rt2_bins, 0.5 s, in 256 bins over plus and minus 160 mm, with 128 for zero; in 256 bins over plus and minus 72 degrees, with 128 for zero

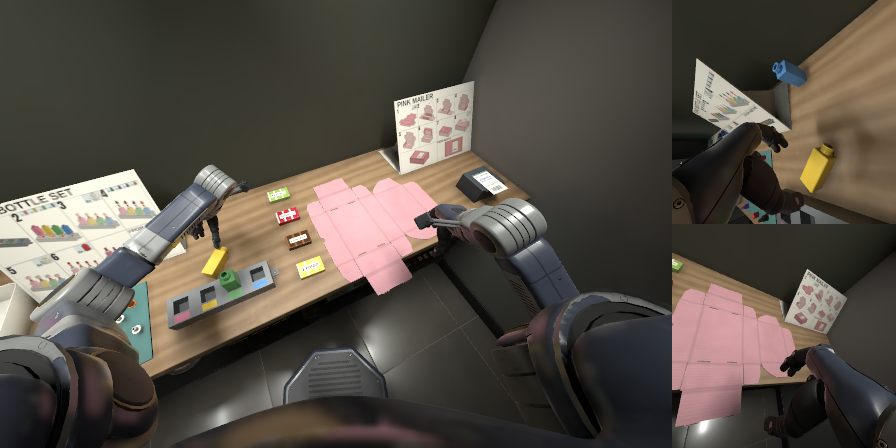R 379 -270 236, -1 0 -100, 98 -21 -1, 68, tips 15 5 125, 24 88 125, 6 89 125, -10 41 66, -21 39 60. L 484 356 130, -43 13 -90, -56 -82 14, 68, tips 15 -5 124, 24 -88 125, 6 -89 125, -10 -41 66, -21 -39 59. Base. Camera 105 -5 711, 57 -4 -82, -7 -100 0

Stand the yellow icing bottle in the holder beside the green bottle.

0 128 128 128 128 128 128 75 128 128 128 128 128 128 128 128 128 128 128 128 128 128 128 129 131 80 147 134 154 75 128 128 128 128 128 128 128 128 128 128 128 128 128 128 128 128 128 128
